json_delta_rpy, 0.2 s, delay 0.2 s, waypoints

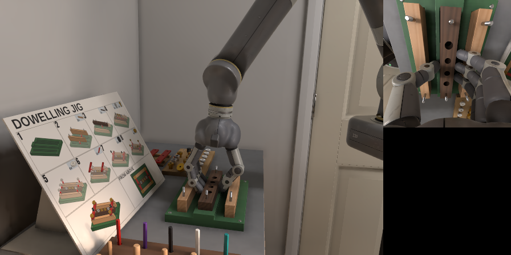R 530 -81 916, 7 -3 -100, 91 -40 7, 32, tips 0 -28 176, 30 27 178, 0 27 178, -30 28 178. Base. Camera 743 673 1243, -20 -95 -23, -98 20 2

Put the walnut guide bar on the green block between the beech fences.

{"arm": {"position": {"x": 0.0, "y": 0.0, "z": 10.0}, "rotation": {"roll": 0.2, "pitch": -0.1, "yaw": 0.0}, "grip": 0.22, "thumb": {"thumb_x": 0.0, "thumb_y": -1.1, "thumb_z": 0.1}, "index": {"index_x": 0.0, "index_y": 0.5, "index_z": -0.1}, "middle": {"middle_x": 0.0, "middle_y": 0.5, "middle_z": -0.1}, "ring": {"ring_x": 0.0, "ring_y": 0.3, "ring_z": -0.1}}, "base": {"forward": 0.2, "left": 0.0, "turn_left": 0.0}}
